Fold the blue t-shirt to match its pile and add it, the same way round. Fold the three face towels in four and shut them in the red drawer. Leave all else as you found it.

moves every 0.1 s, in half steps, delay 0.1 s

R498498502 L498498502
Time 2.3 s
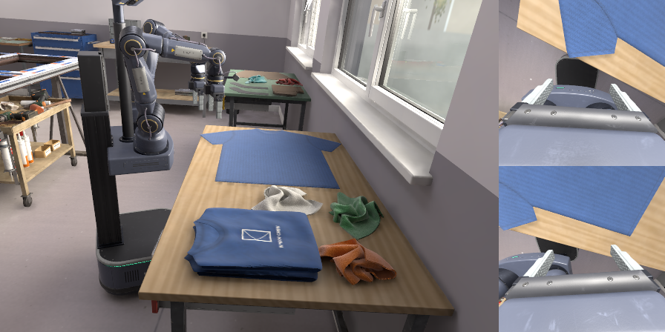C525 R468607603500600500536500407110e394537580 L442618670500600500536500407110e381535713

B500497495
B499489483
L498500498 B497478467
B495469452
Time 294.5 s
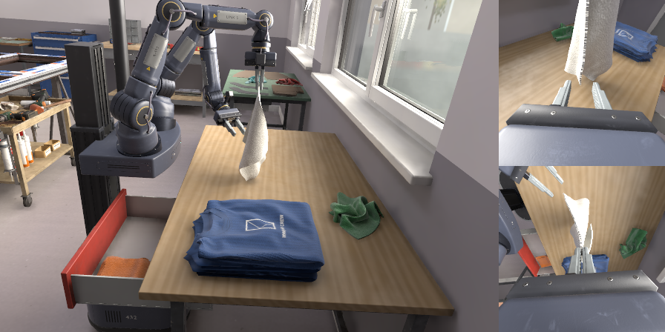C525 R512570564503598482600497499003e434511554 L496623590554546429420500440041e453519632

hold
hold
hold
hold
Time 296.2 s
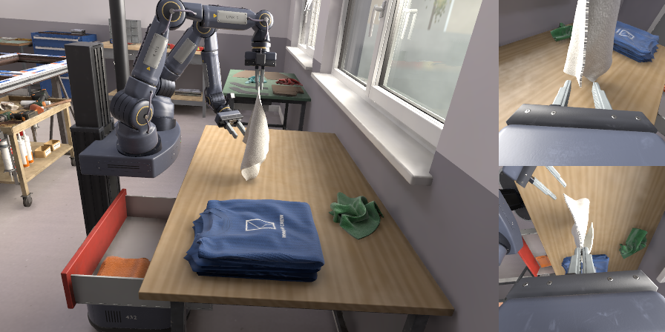C525 R512570564503598482600497499003e434511554 L499625588554546429420500440038e455521626

L513512484e510516465
L513510484e510516467
L511508486e507514471
L506506489500500500497e505512474
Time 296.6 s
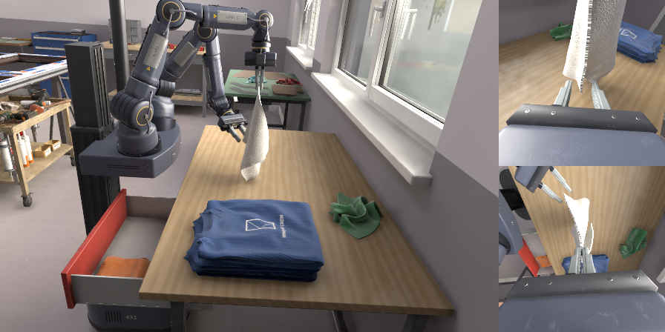C525 R512570564503598482600497499003e434511554 L502628584554546429420500440038e457524619

L503502496500500500497e503506484
hold
L498498500
hold
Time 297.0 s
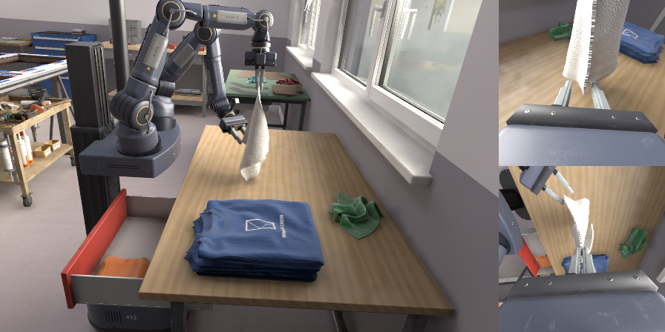C525 R512570564503598482600497499003e434511554 L503629583554546429420500440035e458525615

hold
hold
L498498500500500500489
hold
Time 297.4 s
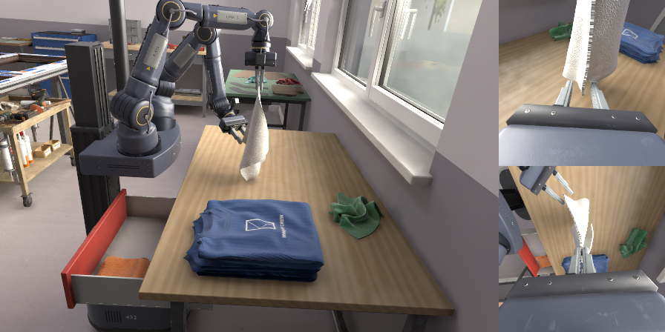C525 R512570564503598482600497499003e434511554 L503629583554546429420500440029e458525615

hold
L498498500500500500488
hold
hold
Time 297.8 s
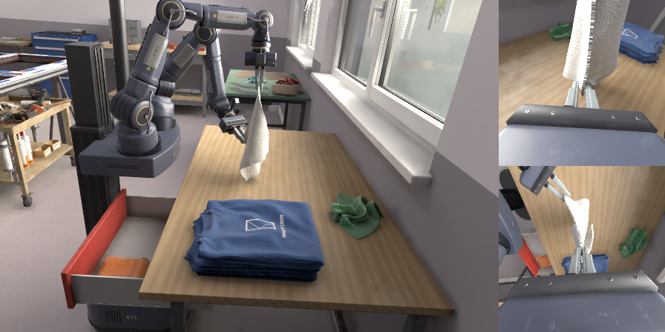C525 R512570564503598482600497499003e434511554 L503628583554546429420500440012e458525615

L498500500500500500488
hold
hold
hold
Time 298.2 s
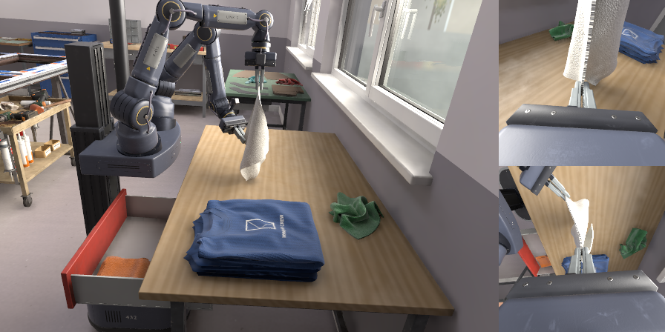C525 R512570564503598482600497499003e434511554 L503629583553546429420500440004e458525615

hold
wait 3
R497500495504500499500 L501496506504504501500
R497502491510500500500 L503494515508510503500
R498502487514500500500 L506490525511514506500
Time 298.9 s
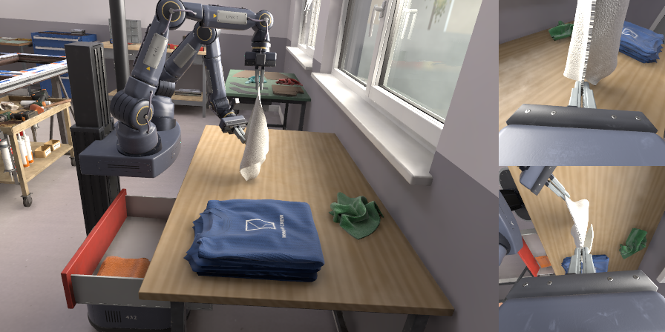C525 R512571564503599484600497498003e434510553 L503628583552547429419500441004e457525616

R497504485518500499500 L509486532515516507500
R495506485520498500500 L506484534517518507500
R495504485520498500500 L504480535519520507500
R494504489520500500500 L504478537521518508500
